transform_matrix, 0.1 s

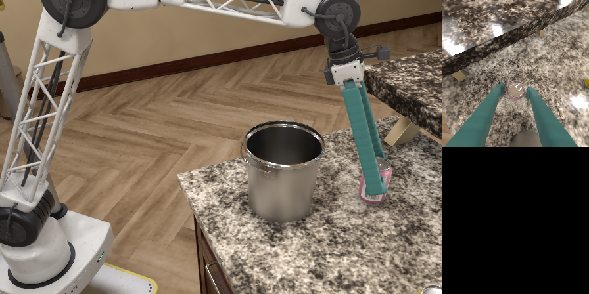R 996 300 87, 37 3 -93, 6 -100 -1, 88. Camera 960 -567 726, -33 75 -58, 92 38 -3
matrix: 0.927 0.062 0.371 0.996 0.056 -0.998 0.028 0.300 0.372 -0.005 -0.928 0.087; gripper: 0.088

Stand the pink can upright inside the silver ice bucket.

matrix: 0.926 0.062 0.371 0.996 0.056 -0.998 0.028 0.300 0.372 -0.005 -0.928 0.087; gripper: 0.055
